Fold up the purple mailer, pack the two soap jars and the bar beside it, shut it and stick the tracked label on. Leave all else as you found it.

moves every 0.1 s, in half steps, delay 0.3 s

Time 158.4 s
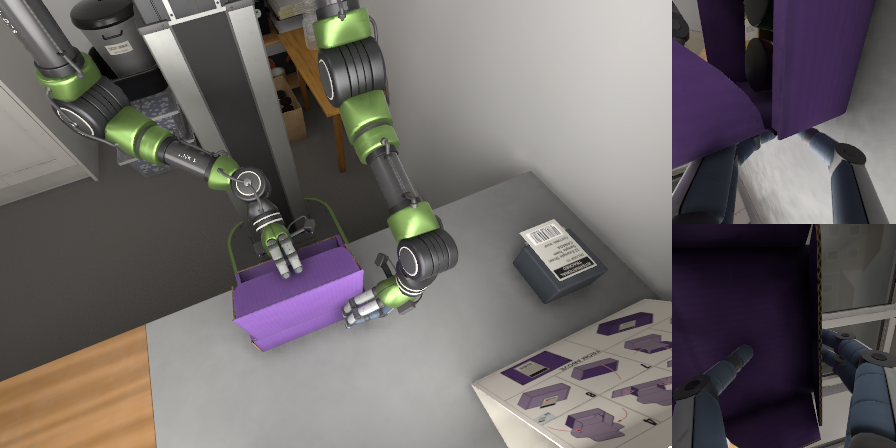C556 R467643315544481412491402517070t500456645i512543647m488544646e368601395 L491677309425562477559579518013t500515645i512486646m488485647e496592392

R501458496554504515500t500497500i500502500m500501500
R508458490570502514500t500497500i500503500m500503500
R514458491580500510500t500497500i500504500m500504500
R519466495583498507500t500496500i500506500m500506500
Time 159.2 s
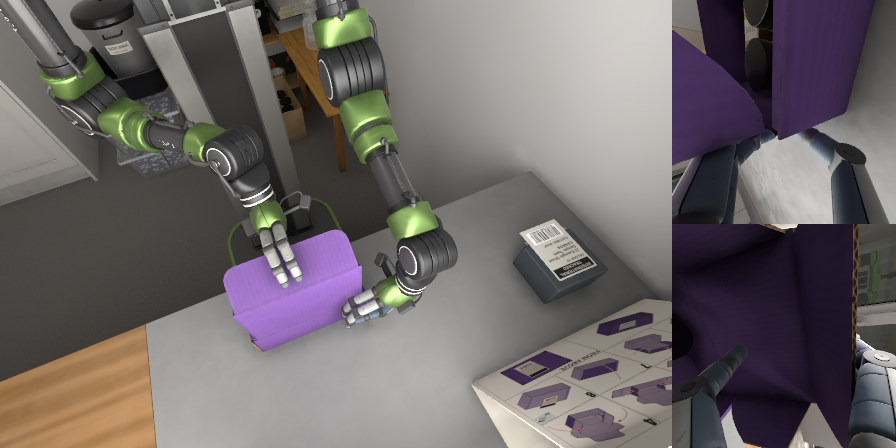C556 R469634314541540418502410457085t500449646i512550647m488551647e371602395 L491677309425562477559579518013t500515645i512485647m488485647e495592393

hold
hold
hold
R500504506521500502500t500499500i500501500m500501500
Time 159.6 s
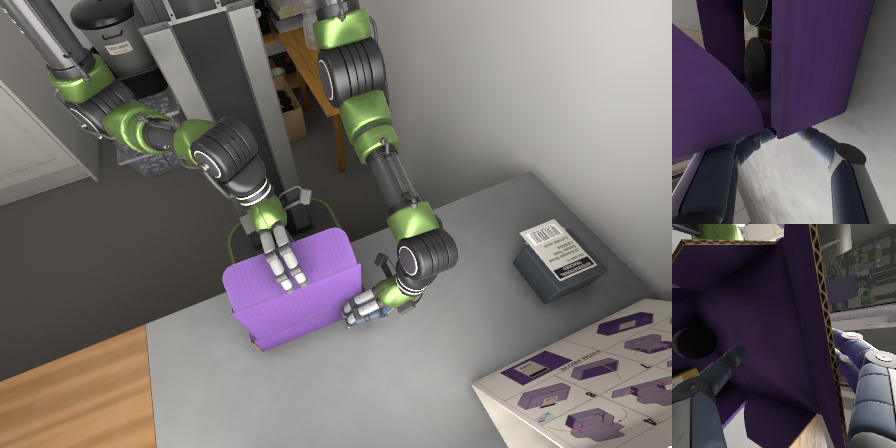C556 R470633314541550424503416446087t500448646i512551647m488552647e375602393 L491677309425562477559579518013t500515645i512485647m488485647e495592393

R497508514538502502500t500498500i500502500
R493508523540502501500
R489508534533500502500m500501500
R484502545529500503500t500499500m500501500
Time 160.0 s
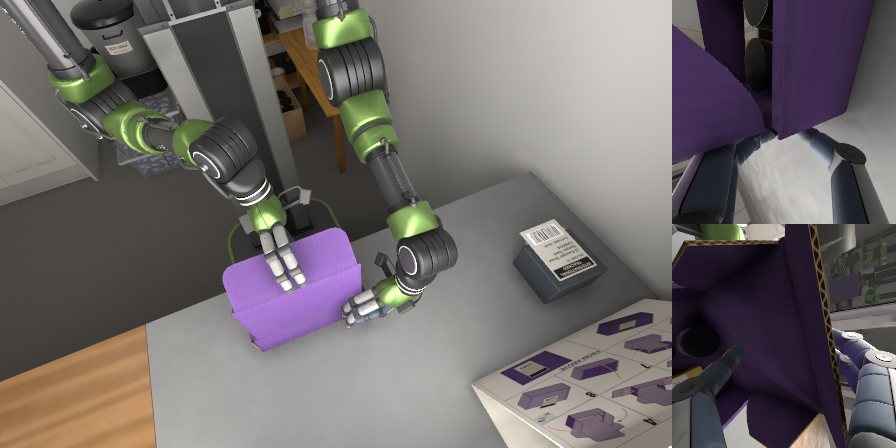C556 R469634315541557429503421439088t500447646i512552647m488552647e377602392 L491677310425562477559579518013t500515645i512485647m488485647e495592393

R480498557532500502500t500498500i500502500m500502500
R475500570538500502500
R471504579544500502500t500498500i500502500m500500501
R471512581548500504500m500498501
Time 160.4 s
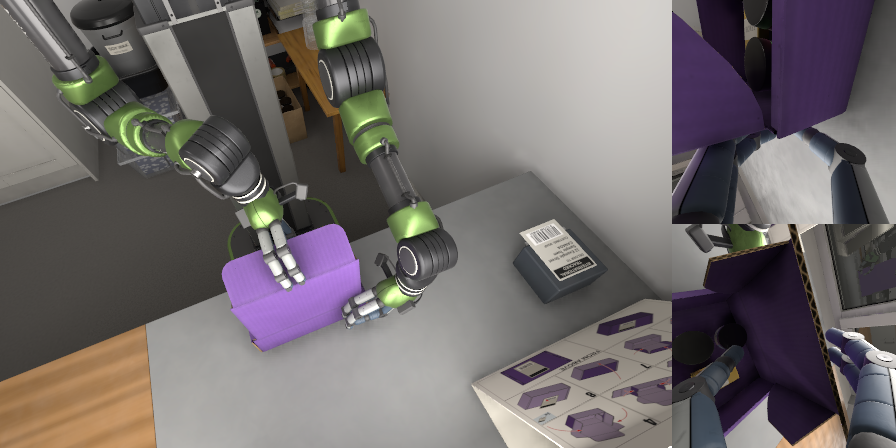C556 R467635321540570440503434425092t500445646i512553647m488556646e377602392 L491677309425562477559579518013t500515645i512485647m488485647e495592393

R472520577551500503500t500498500i500502500
R473532569552500503500t500499500m500493501
R476538561552500503500t500499500i500502500
R481538548549500502500t500499500m500493502
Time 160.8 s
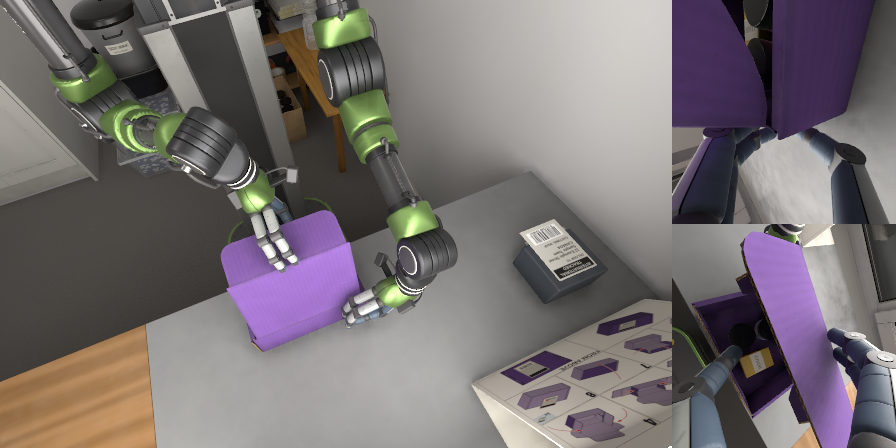C556 R463636335539583460504455411098t500443646i512555647m488562646e376602393 L491677310425562477559579518013t500515645i512485647m488485647e495592393

R485536537542500501500m500493502
R490534526530500501500m500494501
R493532519t500503500i500497500m500498501
R496522511508500501500t500505500m500497500
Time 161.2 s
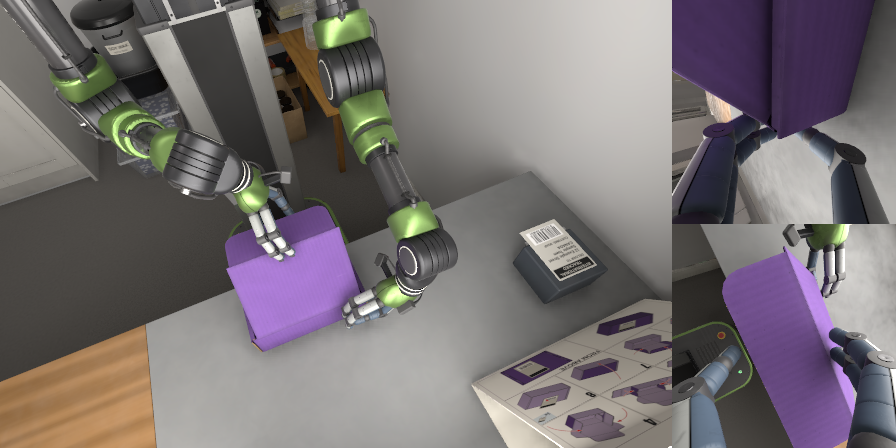C556 R460643344538591484504481402098t500442646i512557647m488558647e376602393 L491677309425562477559579518013t500515645i512485647m488485647e495592393

R497512503506500500500t500506500i500497500
R500504496t500506500i500496500m500495500
R499502491500500500500t500505500i500495500m500495500
R499506491487500499500t500505500i500495500m500494500
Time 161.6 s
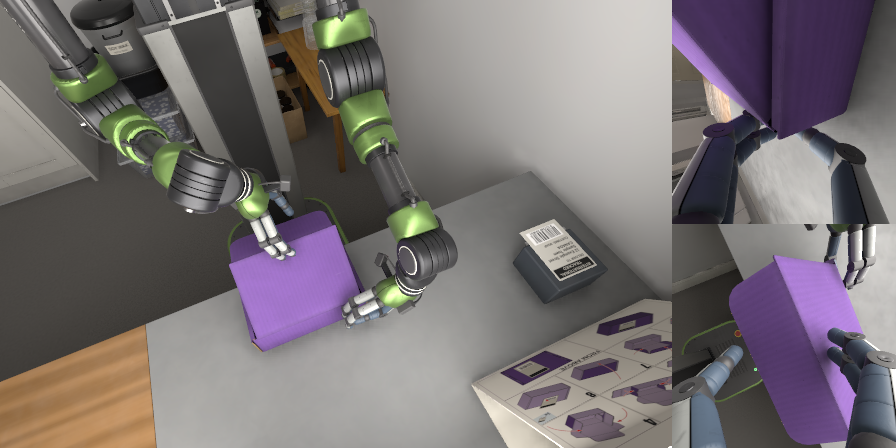C556 R459647346538592491504488401091t500446646i512554647m488555647e376602393 L491677309425562477559579518013t500515645i512485647m488485647e495592393

R498510493475500499500t500505500i500495500m500494500
R498512495467500498500t500505500i500495500m500494500
R500512496462498498500t500505500i500495500m500494500
R498512493464500499500t500506500i500495500m500495500
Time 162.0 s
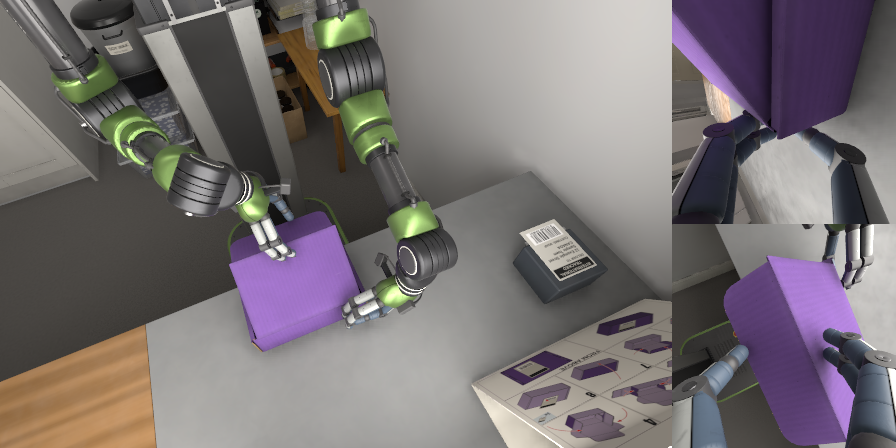C556 R459647344538592488504485401081t500452646i512550647m488550647e377602392 L491677309425562477559579518013t500515645i512485647m488485647e495592393

R498510493465500497500t500506500i500495500m500495500
R498508493467500498500t500506500i500495500m500495500
R498508493467500498500t500506500i500495500m500494500
R498508493467500498500t500506499i500495499m500494500
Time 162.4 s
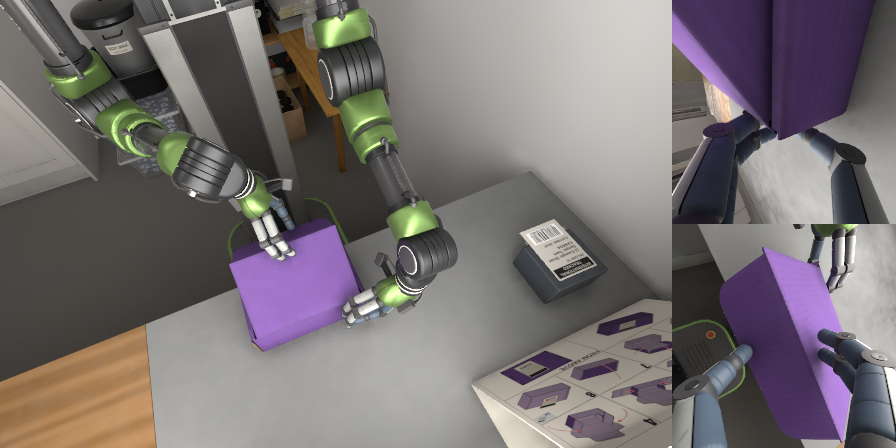C556 R459650343539586468504464407069t500457646i512543647m488544646e370601397 L491677310425562477559579518013t500515645i512485647m488485647e495592393

R500508494467500498500t500506499i500496499m500494500
R498508493467500498500t500506500i500496500m500495500
R498508493467500498500t500506500i500496500m500494500
R498508493465500497500t500506500i500496500m500494500
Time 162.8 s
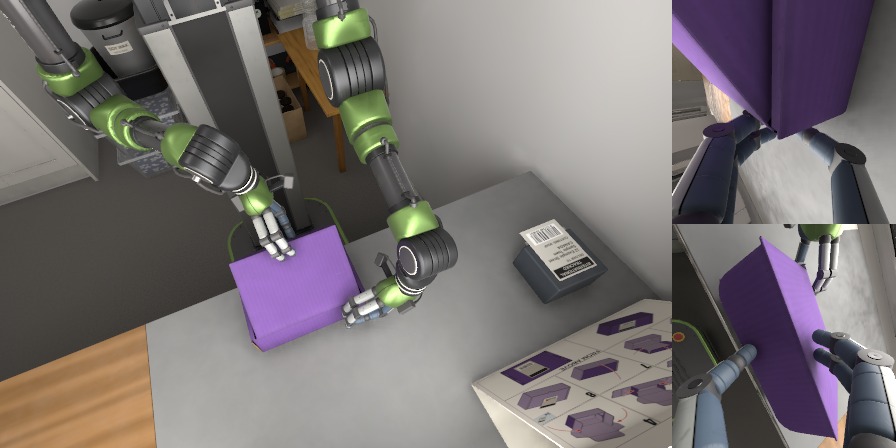C556 R459651341539579452504447415059t500462645i512537646m488539647e365601399 L491677310425562477559579518013t500515645i512485647m488485647e495592393

R498510495465500497500t500507499i500495500m500493499
R500510496463500496500t500508499i500494500m500492499
R497510497464500499500t500509499i500494500m500491499
R498510499470500499500t500509499i500494499m500490499
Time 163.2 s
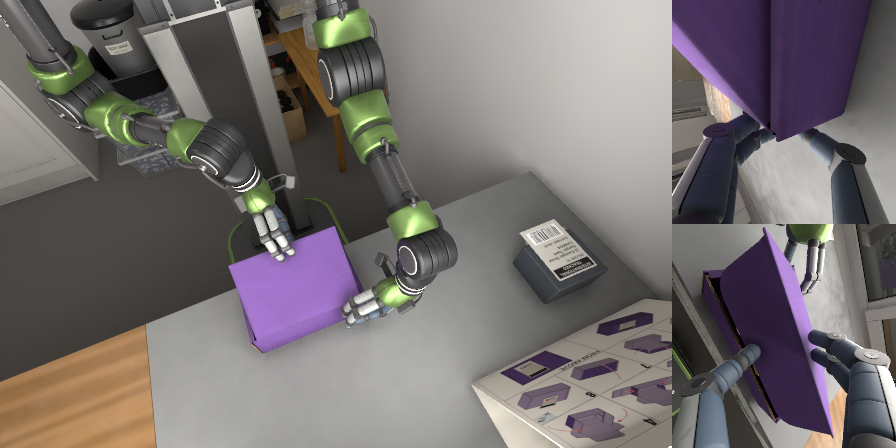C556 R459652339540567438503431427051t500466645i512533646m488536647e360600400 L491677309425562477559579518013t500515645i512485647m488485647e495592393

R497510503477500498500t500510498i500494499m500489499 Li500501500
R495514507488500498500t500510498i500493499m500489499
R495514509500500500500t500510498i500492499m500488498
R496514511514500501500i500494499m500490498
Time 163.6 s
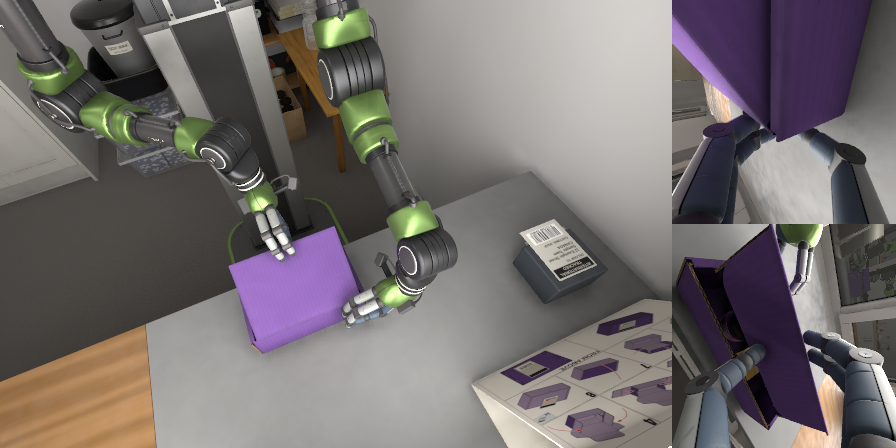C556 R459653339540555427503420440039t500473644i512527646m488531647e357599399 L491677309425562477559579518013t500515645i512485647m488485647e495592393

R496512511525500501500t500502500i500498500m500494499
R496512511532500502500
R496510511532500502500
R499508508523500501500m500495499
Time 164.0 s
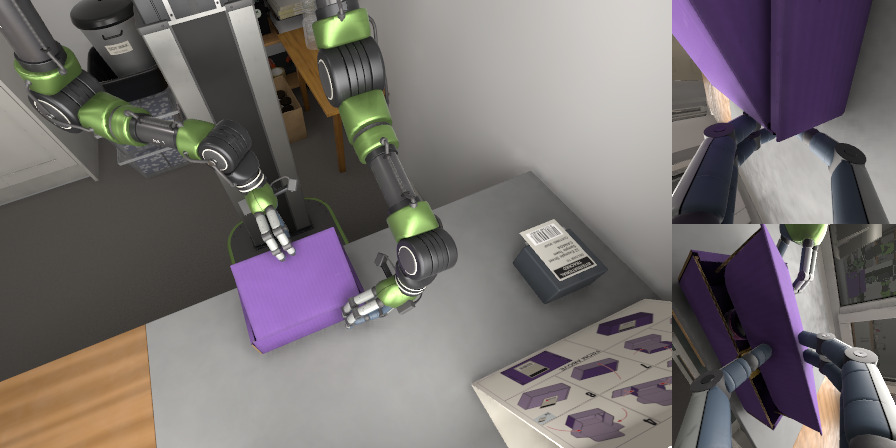C556 R458656340540559430503423437030t500478644i512523646m488528647e356599399 L491677309425562477559579518013t500515645i512486647m488485647e495592393

Rt500503500i500499500m500494499
hold
Ri500499500m500493499
Rt500503500i500498500m500492499
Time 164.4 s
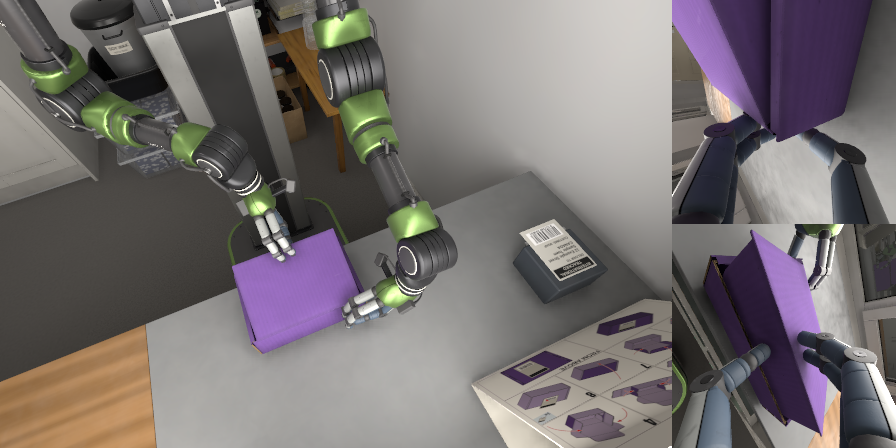C556 R458658342540569439504433426031t500477644i512523646m488528647e359599400 L491677309425562477559579518013t500515645i512486647m488485647e495592393

hold
R499500502506500500500
R499498504517500500500t500503499
R498498506525502501500t500502500m500496500 Li500499500
R499500508529502503500t500499500i500501500m500501500
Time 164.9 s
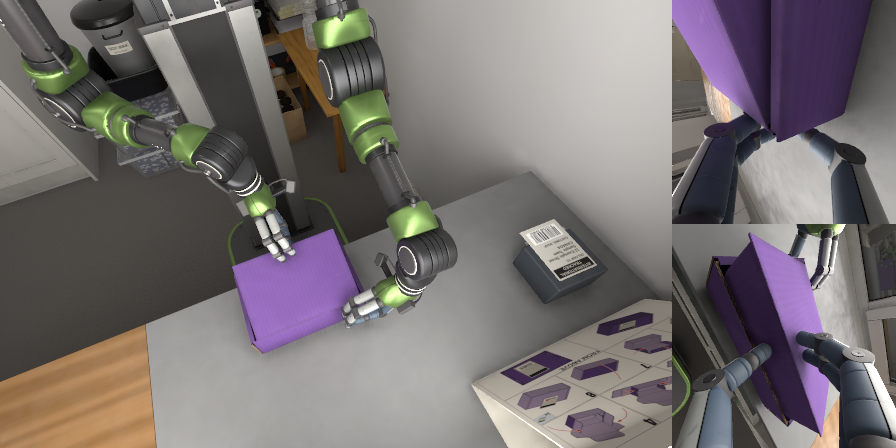C556 R458658342540569440504433425029t500478645i512521646m488527647e359600400 L491677309425562477559579518013t500515645i512486647m488485647e495592393

R500504511526504506500t500497500i500502500
R499508513522504509500t500496500i500503500m500502499
R499512513519506512500t500499500i500501500m500498499
R499516513516506515500t500498500i500502500m500498499
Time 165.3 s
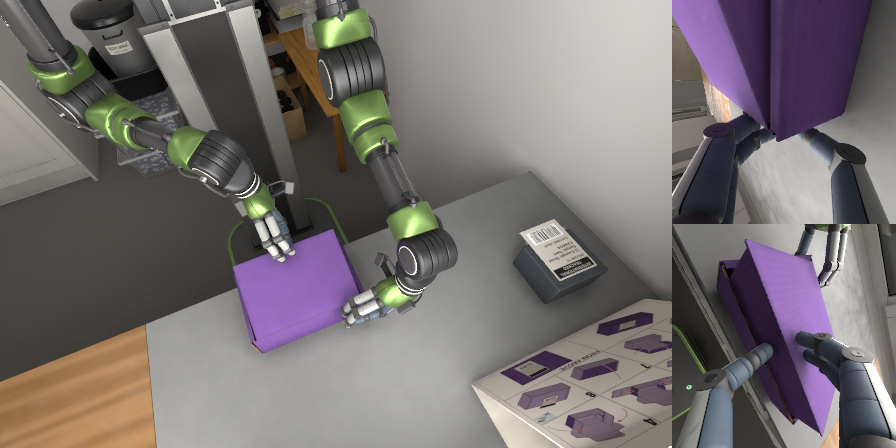C556 R458658343538578450503445417031t500478645i512521646m488530648e363600400 L491677309425562477559579518013t500515645i512485647m488485647e495592393

R499520513513508516500t500491500i500509500m500504499
R499524513508510518500
R500526511505510521500t500492501i500508501
R502528507502510522500
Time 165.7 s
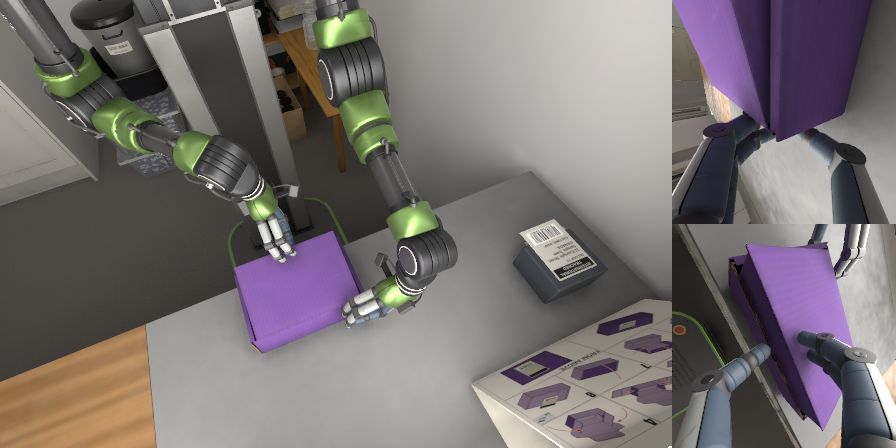C556 R458660345531585457504454412039t500474645i512525646m488534647e367601398 L491677309425562477559579518013t500515645i512485647m488485647e495592393

R500530504502510518500
R500530504m500498500
R499526504m500497500
hold
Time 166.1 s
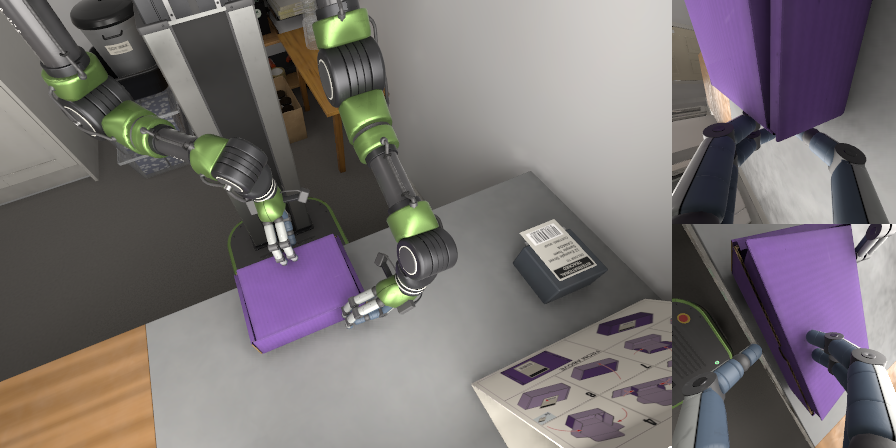C556 R458665346518589457504456410052t500466646i512533647m488538646e372602394 L491677310425562477559579518013t500515645i512485647m488485647e495592393

Rm500497500
R497502501500500500500m500496500
hold
hold
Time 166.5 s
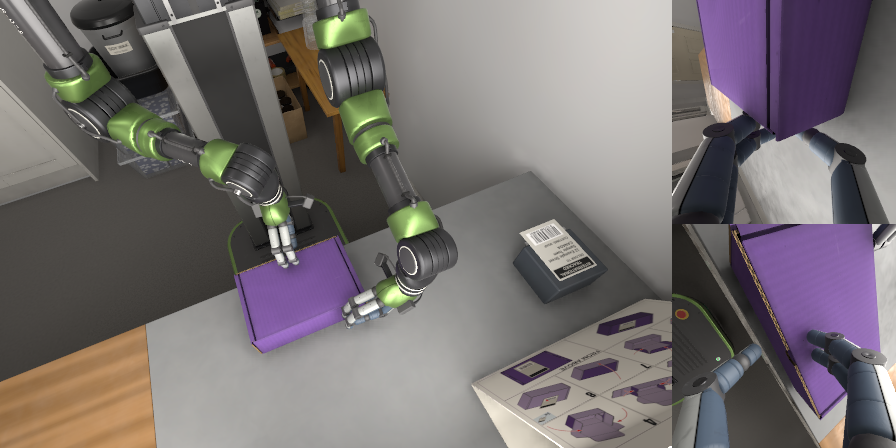C556 R458668346516589457504456410052t500466646i512533647m488538646e373602394 L491677309425562477559579518013t500515645i512485647m488485647e495592393

R499488502m500496500 L510490497i500501500
R499474502m500496500 L522478493
R500450500 L539454498
R499438497500496500500t500504500i500495500m500496500 L551430507499498502500t500505500i500496500m500496500
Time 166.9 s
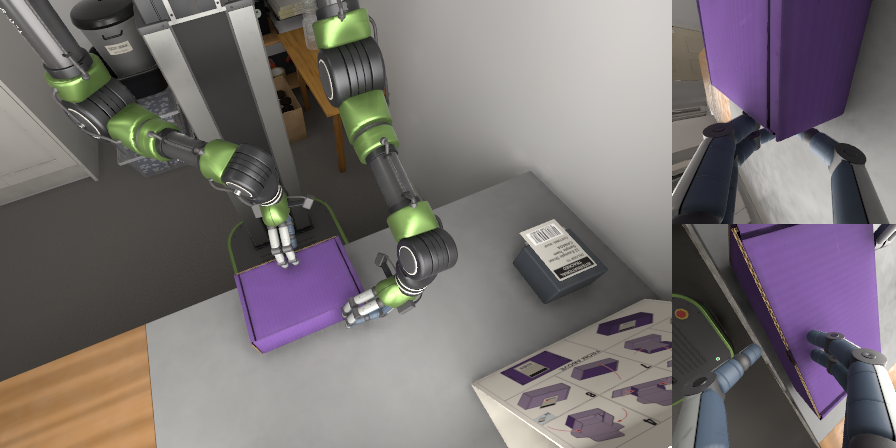C556 R457668346516589457504456410051t500466646i512533647m488536647e373602394 L492677309425562477559579518013t500515645i512485647m488485647e496592393

R492444486496482499500t500512500i500488500m500488500 L560418523497488503500t500512500i500488500m500488500
R481462471493462495500t500512500i500487500m500488500 L562414539492476505500
R470478456488442493500t500513500i500487500m500488500 L572414558486464508500
R463484445487428490500t500506500i500494500m500490500 L583412573483456511500t500503500
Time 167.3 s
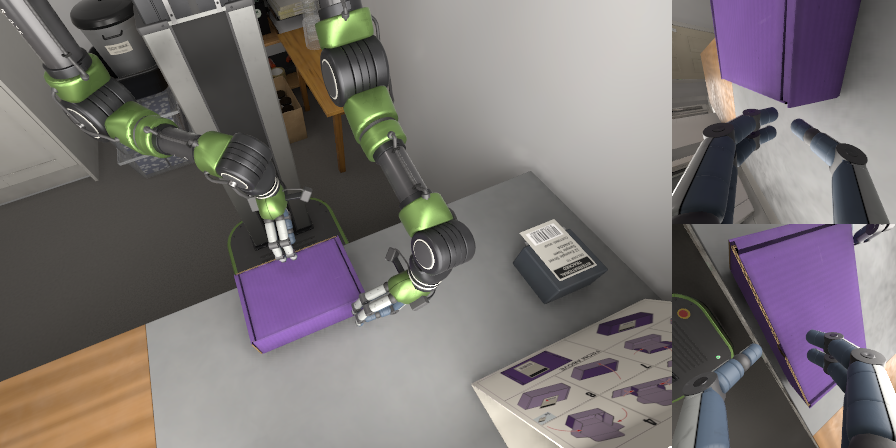C556 R457660345517589458506456410042t500470646i512529647m488530647e372602394 L499668309425561475558579519022t500520645i512482647m488481647e497593395

R459484435483416489500t500506500i500494500m500495500 L601414589480450512500
R456482427481408488500t500501500i500498500m500499500 L617420601478444513500
R453482422481400488500t500506498i500495498m500497499 L631432615477438515500
R452482419481398488500t500501500i500499500m500498500 L642444626475436516500
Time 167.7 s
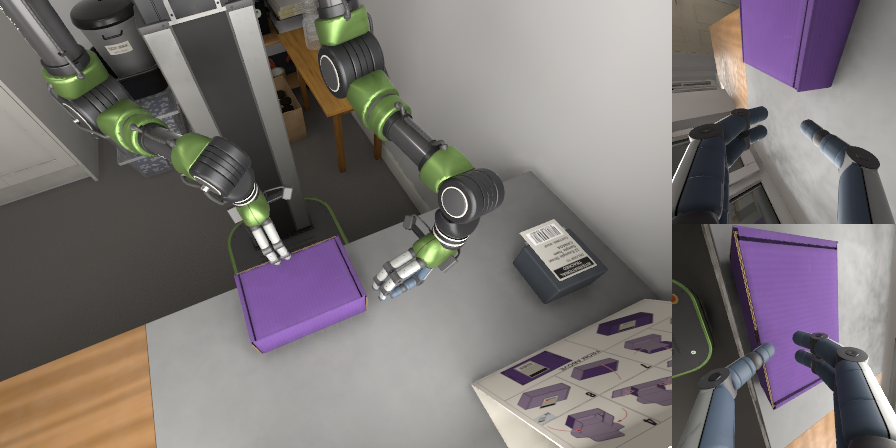C556 R453656337537585462535449422018t500482646i512517647m488517647e370601397 L513653319431555453550583524036t500527645i512474647m488474647e495599412

R455482418481398488500t500504499i500497499m500497499 L650460634475434516500
R454482420479400488500t500505498i500495499m500496499 L653474637475432516500
R455482422481404488500t500499500i500501500m500499500 L655490636475432516500
R459482428480410490500t500497501i500502501 L654504633475432514500
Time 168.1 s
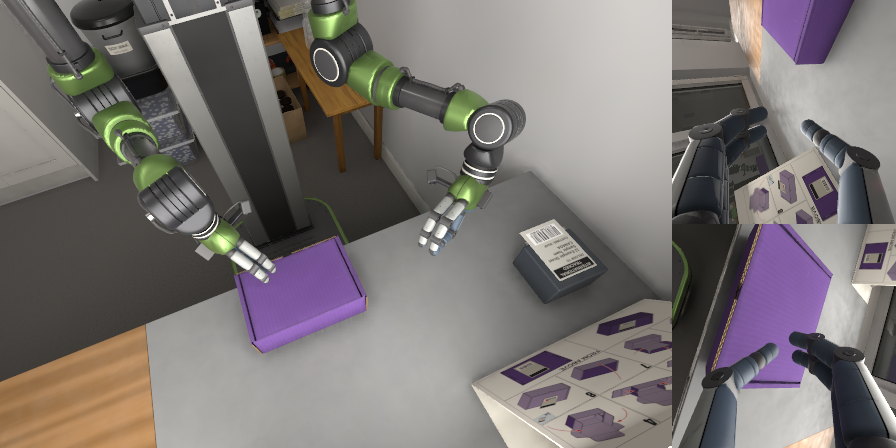C556 R446653324560578481566438458012t500485645i512514646m488515646e374602397 L537643338448541425533590527037t500527645i512474647m488474647e490601425

R465484437484420492500i500503501 L653520624475432514500
R470488445486434492500 L648536609478434513500
R480492464491456496500 L638558586478440513500
R488494482494476498500 L622576561480444512500
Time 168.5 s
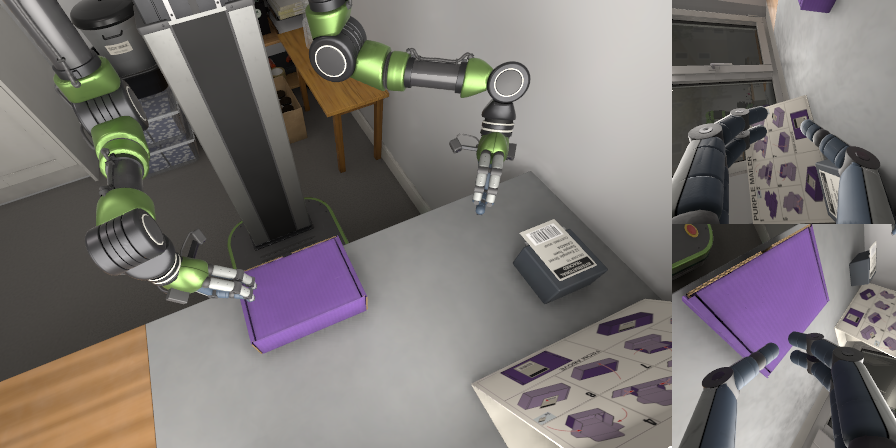C556 R439651312568573508573432502012t500485645i512514647m488514646e380602388 L563642358478526406515596523037t500527645i512474647m488474647e490601430

L595590531483450511500
R497498501 L568592507486456508500
L540568496492470505500
hold
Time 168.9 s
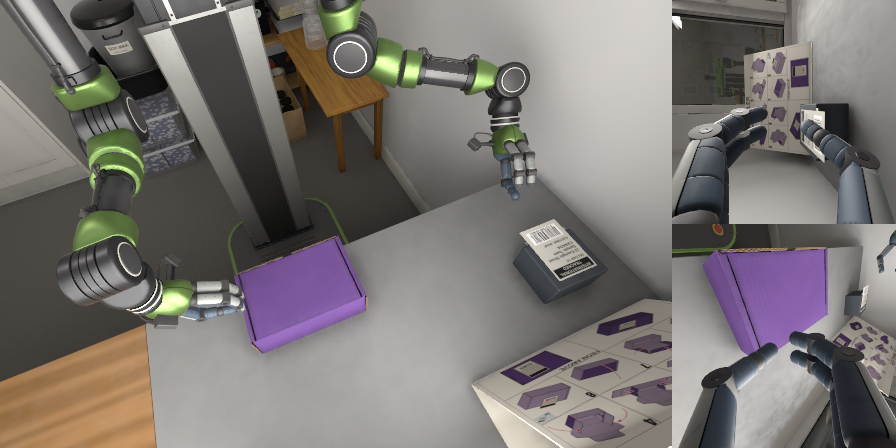C556 R437650308567572518570431518012t500484645i512514647m488514646e381602382 L585653369507514401502599514037t500527645i512474647m488474647e499600430

L505514498
hold
hold
hold
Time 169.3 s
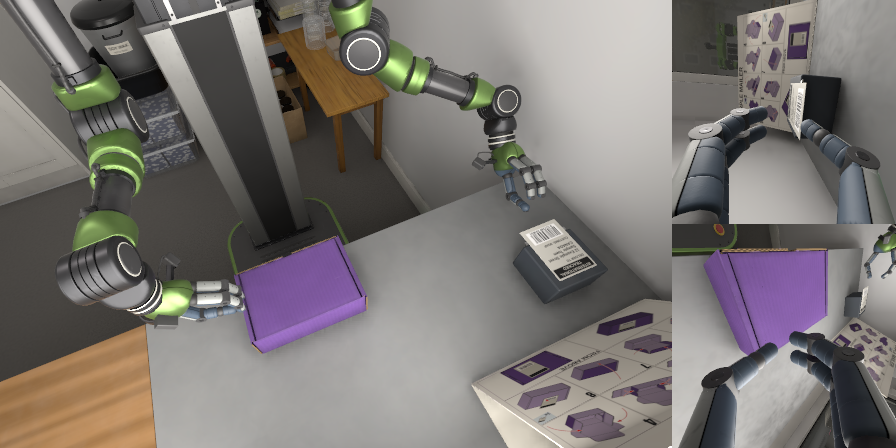C556 R437650308567572518570431519012t500484645i512514647m488514646e381602382 L590661368519510402498599510037t500527645i512474647m488474647e503599430

L501512492
L506522485
L509532478
L509534476
L510530469t500497499i500503499m500503499
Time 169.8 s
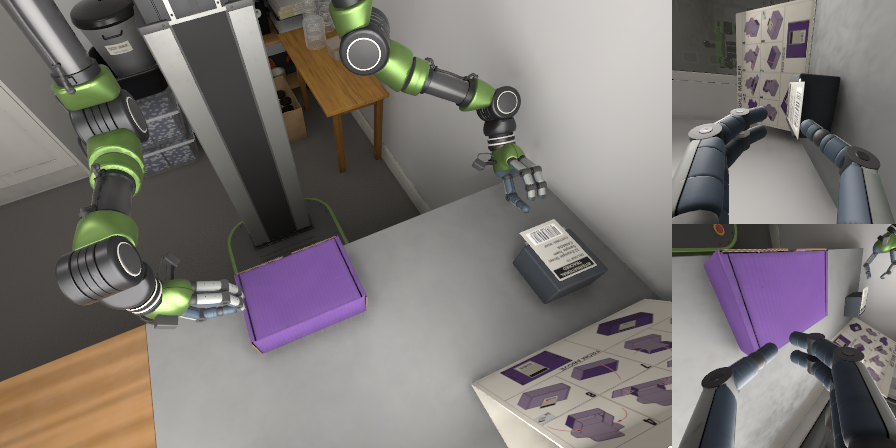C556 R437650308567572518570431519012t500484645i512514647m488514646e381602382 L591663367520510402498599510037t500527645i512474647m488474647e505599429

L508524462t500497500i500503500m500503500
L507516460t500499500i500501500m500501500
L506508462t500496499i500503499m500503499
L504502467t500496500i500505500m500504500
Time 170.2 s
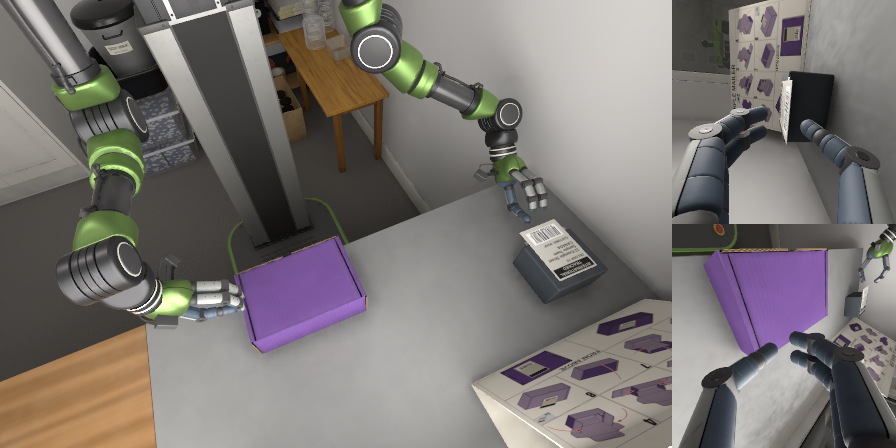C556 R437650308567572518570431519012t500484645i512514647m488514646e381602382 L593668363519510402498599510034t500526645i512475646m488475646e512596427

L504498474
L500498483t500497501m500503501
L501498492t500497501i500504501m500504501
L500498496t500499500i500501500m500501500
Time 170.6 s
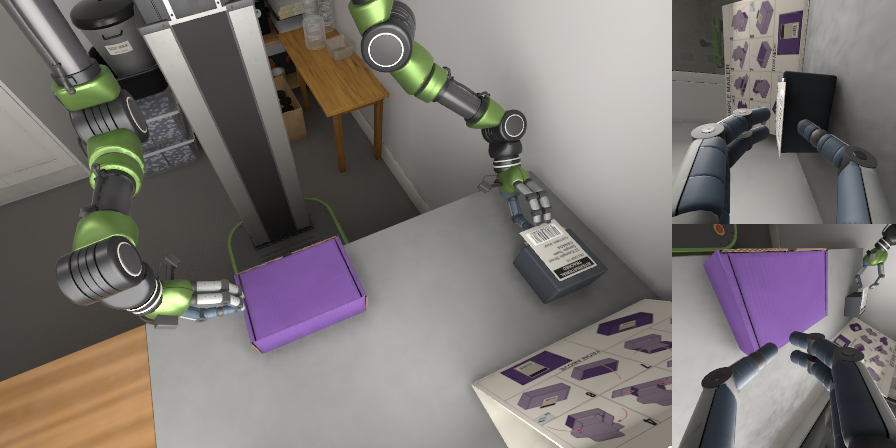C556 R437650308567572518570431519012t500484645i512514647m488514646e381602382 L594670356519510402498599510027t500522645i512479646m488478646e516595424

Lt500496499i500504499m500504499
Lt500498499i500502499m500502499
Lt500495499i500504499m500504499
Lt500497501i500504501m500504501
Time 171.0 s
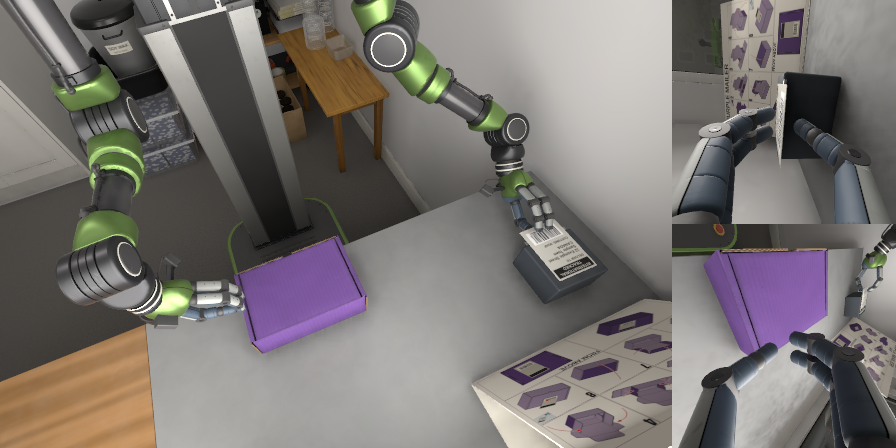C556 R437650308567572518570431519012t500484645i512514647m488514646e381602382 L594670355520510402498599510021t500520646i512482647m488481647e516595424

Lt500497501
Lt500497501i500504501m500504501
Lt500495500i500505500m500506500
Lt500495500i500506500m500506500
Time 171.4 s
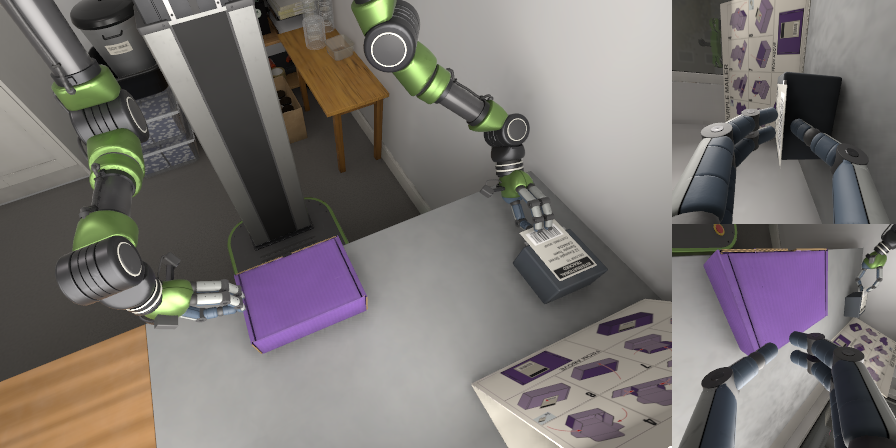C556 R437650308567572518570431519012t500484645i512514647m488514646e381602382 L594670355520510402498599510013t500515645i512486646m488485647e517594424

Lt500495500i500506500m500506500
Lt500495500i500501499m500506499
Lt500499499i500503498m500503498
Lt500497498i500505498m500505498
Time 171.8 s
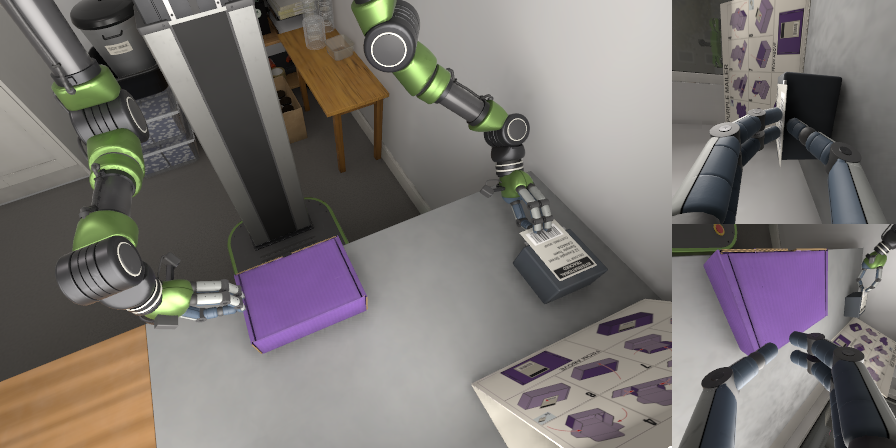C556 R437650308567572518570431519012t500484645i512514647m488514646e381602382 L594670355520510402498599510003t500510646i512491647m488491647e517594424

Lt500494496i500507497m500507496
hold
Lt500493497i500507497m500507497
hold
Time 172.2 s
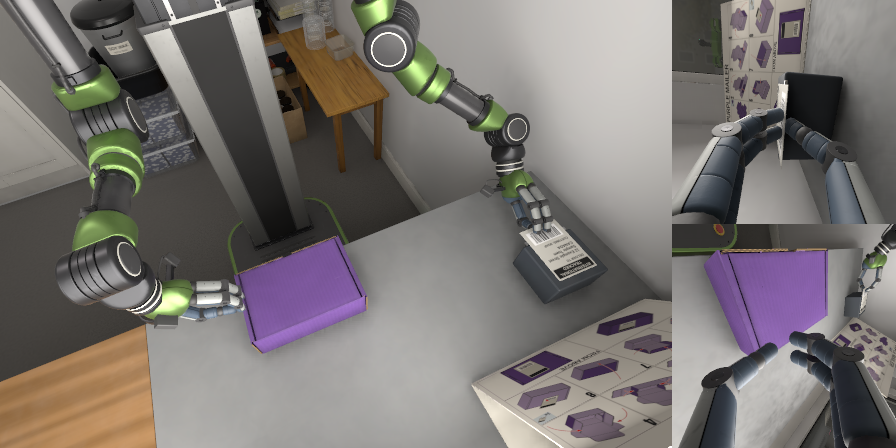C556 R437650308567572518570431518012t500484645i512514647m488514646e381602382 L594670354520510402498599510000t500508645i512492647m488492647e517594423

hold
L496496505
L497490507i500507497
L496482511m500507497
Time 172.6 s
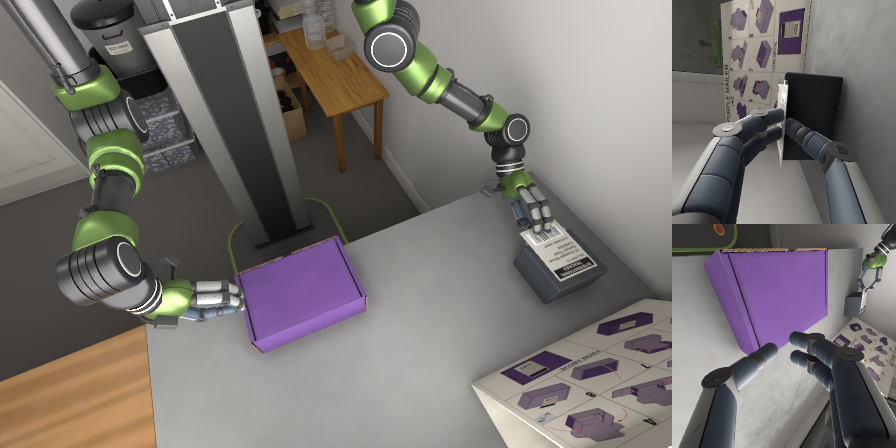C556 R437650308567572518570431518012t500484645i512514647m488514646e381602382 L594670354519510402498599510000t500507644i512493646m488492647e517594423

L492474514
L490460520
L489446522
L489430522i500506498m500505498
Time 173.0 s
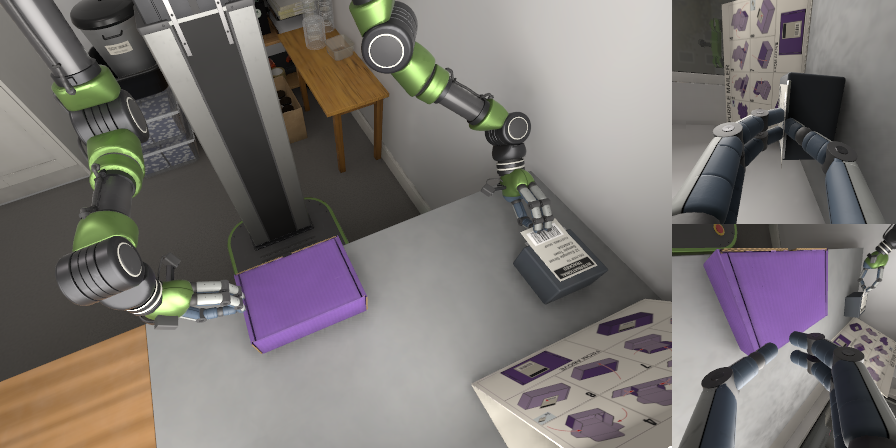C556 R437650308567572518570431518012t500484645i512514647m488514646e381602382 L594668354519511402498599510000t500507645i512493646m488494646e515595424

L488420519
L473422504504502501500
L455430489506504502500
L433440474509506504500
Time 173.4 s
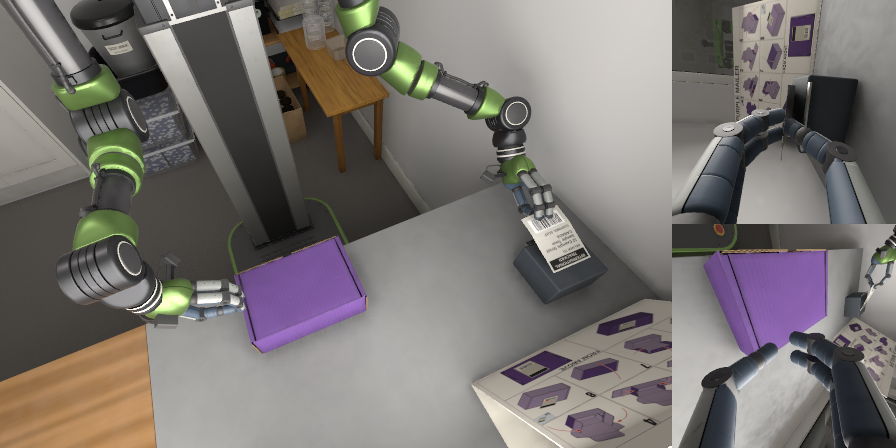C556 R437650308567572518570431519012t500484645i512514647m488514646e381602382 L593658359520511403498599511000t500507645i512494646m488494646e505599427

L418446464509506504500
L402452455509506504500
L390458446507506503500
L380468440507506503500
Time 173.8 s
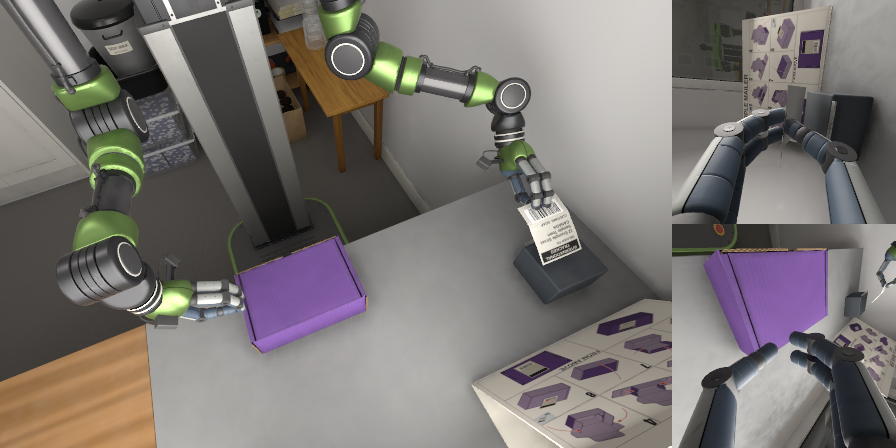C556 R437650308567572518570431519012t500484645i512514647m488514646e381602382 L584648355517516403496599516000t500507645i512494646m488494646e494601429

L372478433507506503500
L362488429505504504500
L356494424503504503500
L349496424
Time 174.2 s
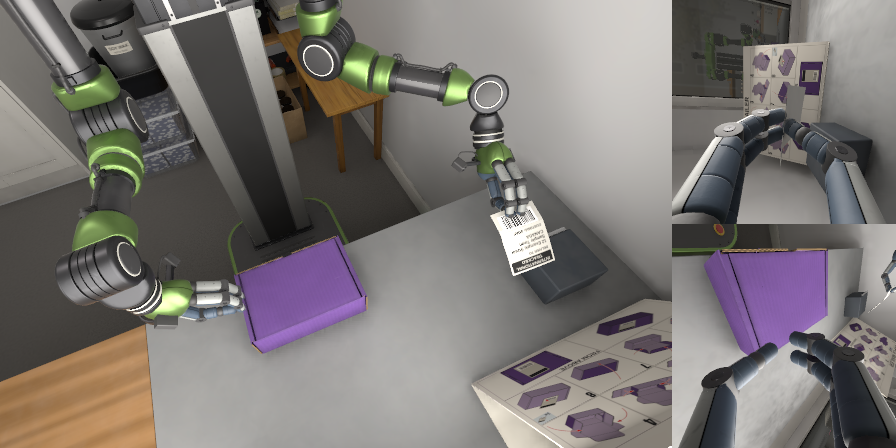C556 R437650308567572518570431519012t500484645i512514647m488514646e381602382 L565642346514522403495598521000t500507645i512494646m488494646e480602432

L347496425502504501500
L343498428
L339498433500502500500
L335500440498500499500
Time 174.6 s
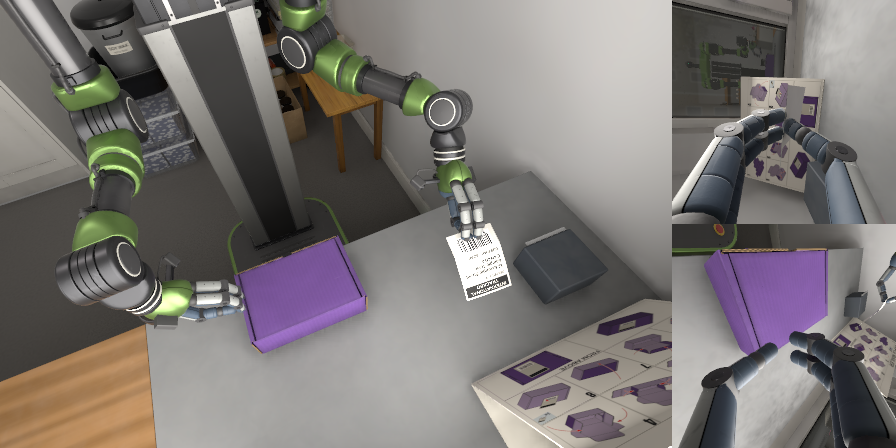C556 R437650308567572518570431518012t500484645i512514647m488514646e381602382 L544642335512524404494597523000t500507645i512494646m488494646e473601438

L332500452496500500500
L332504473494500500500
L333508493492500499500
L336510513491500496500
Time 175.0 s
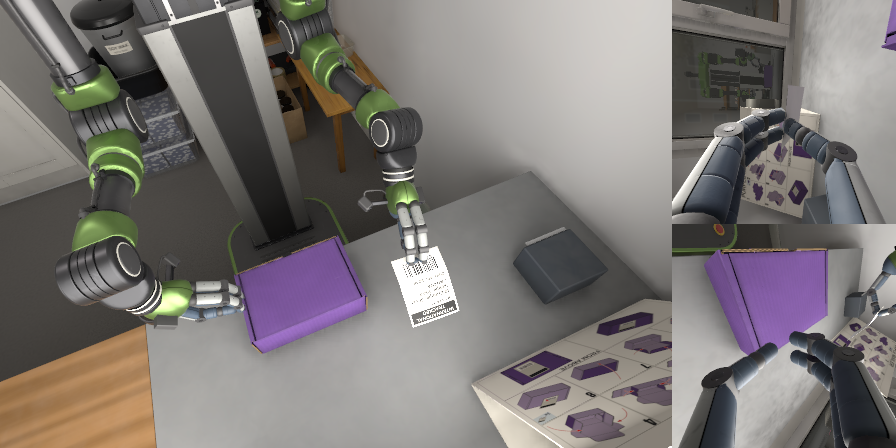C556 R437650308567572518570431518012t500484645i512514647m488514646e381602382 L514642323513524404494597523000t500507645i512494646m488494646e472600451

L344512527491498496500
L353514537488498498500
L362514541488498498500
L374512543486496497500
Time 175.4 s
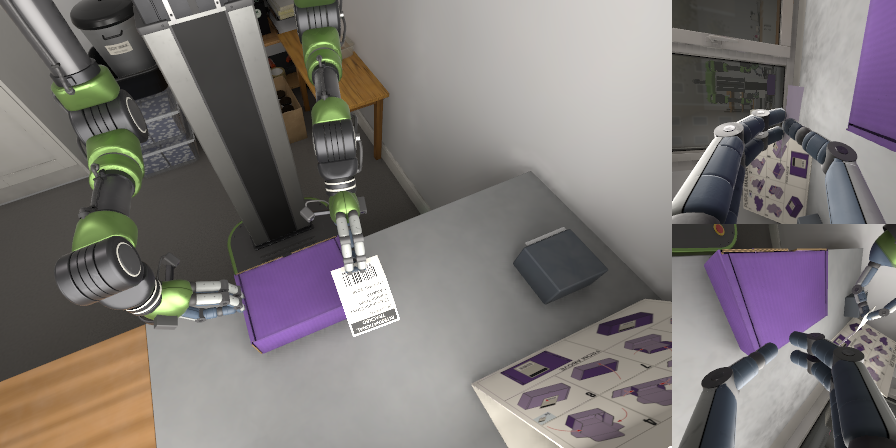C556 R437650308567572518570431519012t500484645i512514647m488514646e381602382 L487643323514520403495598519000t500507645i512494646m488494646e481598459

L384512543486496497500
L398510542486496497500
L413508537486496497500
L440504526
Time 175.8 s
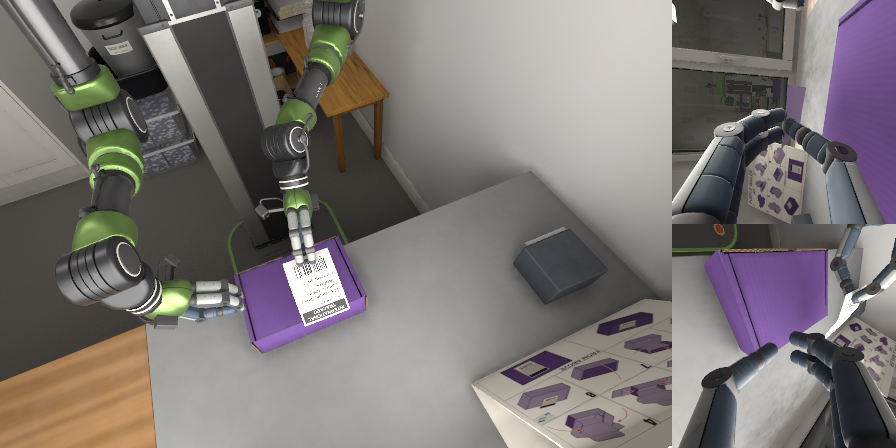C556 R437650308567572518570431518012t500484645i512514647m488514646e382602382 L468645329517514402497599514000t500507645i512494646m488494646e490598459

hold
hold
hold
hold
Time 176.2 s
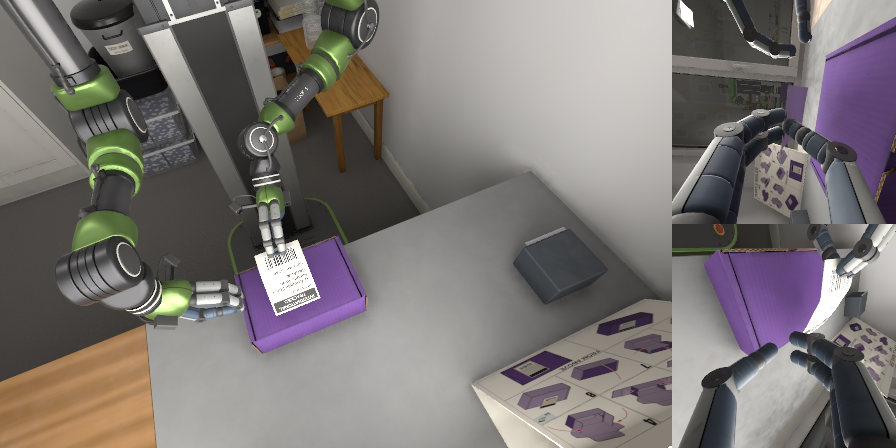C556 R437650308567572518570431518012t500484645i512514647m488514646e382602382 L454647335519507402498600507000t500507645i512494646m488494646e497599451

R514502508 L496522499515498506500
R530508512 L495542496530496512500
R547512518 L495552496543496517500
R556514522 L499546497550496521500
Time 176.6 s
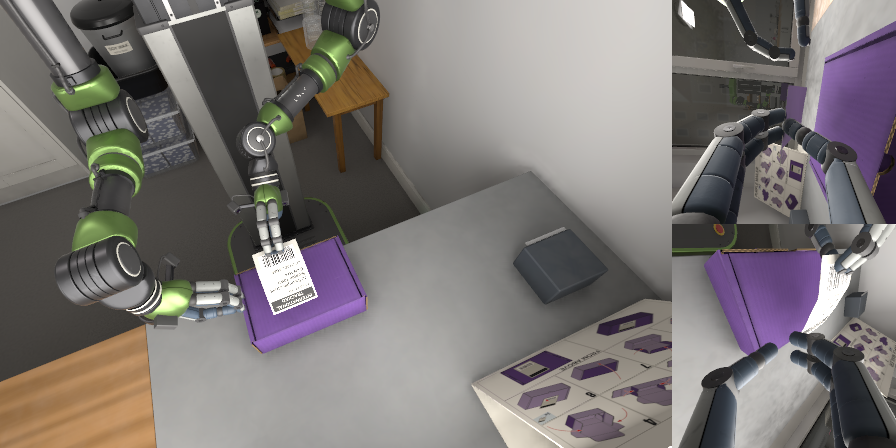C556 R437650308567572518570431519012t500484645i512514647m488514646e382602382 L454648335519509402498600508000t500507645i512494646m488494646e496599451

R563516527 L500536500555498524500
R564516527500498500500 L498528499555498524500t500493497m500504499
R559514525 L498520499553498523500
R550512520 L498516499548500521500
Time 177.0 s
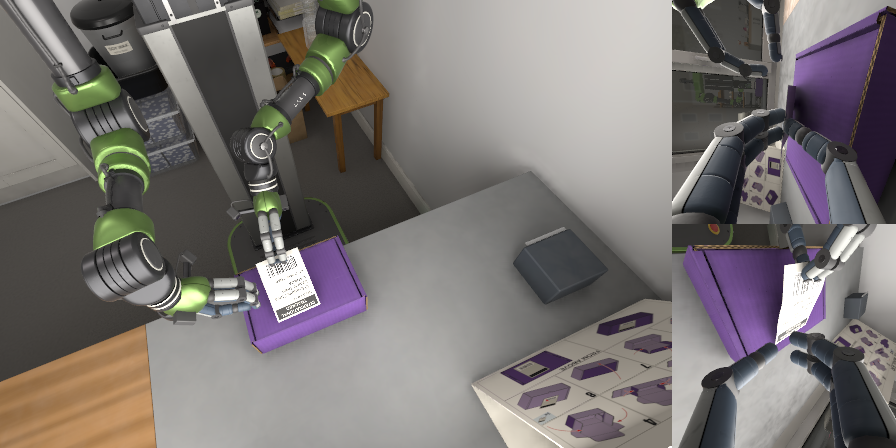C556 R446652311567572518570431518012t500484645i512514647m488514646e383601382 L454656334520536409487593534000t500507645i512494646m488494646e492600449

R532508512 L498508499533500515500
R517502507
hold
hold
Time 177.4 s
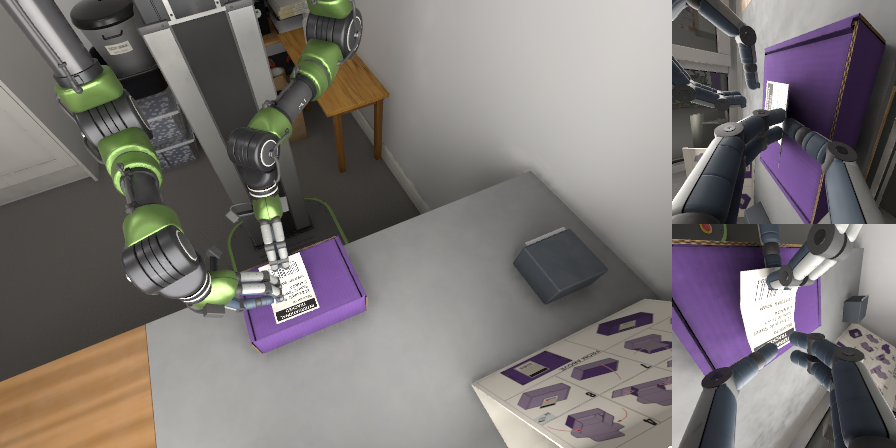C556 R454654314567572519570431519012t500484645i512514647m488514646e384601381 L454660334514561422477579557000t500507645i512494646m488493647e487601445

hold
hold
R508502514 L499504502
R518506526 L499508502
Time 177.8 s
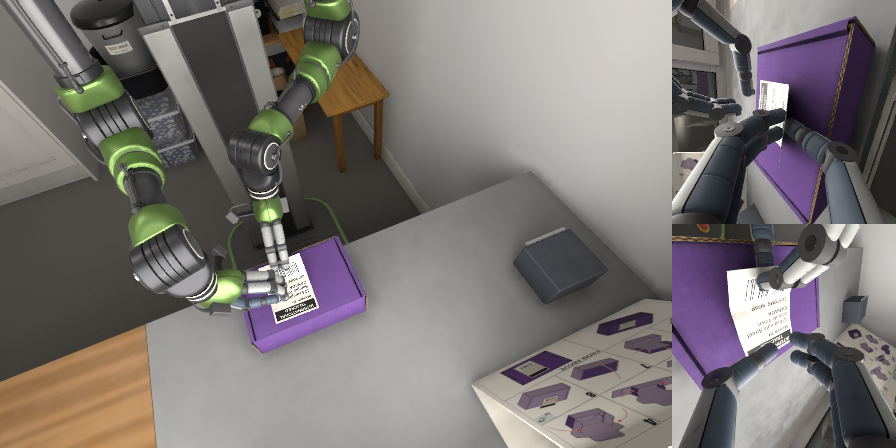C556 R455654315567572519569431519012t500484645i512514647m488514646e384601381 L454660334514563424476577560000t500507645i512494646m488493647e486601444

R520512531 L499512502
R518516531 L497510501
R510520523 L497508501
R505524515
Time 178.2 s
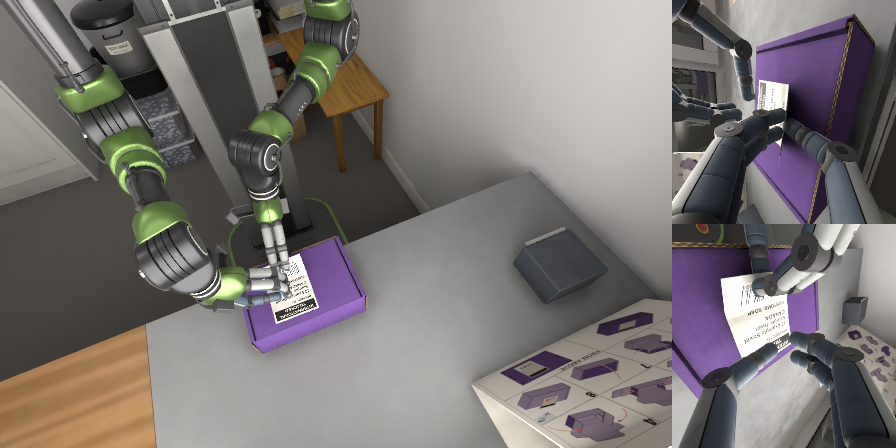C556 R457655317567572519570431519012t500484645i512514647m488514646e384601382 L454661334514563424476577560000t500507645i512494646m488493647e486601444

R501526509
R499526504 L500500500
R497524501
R497520501
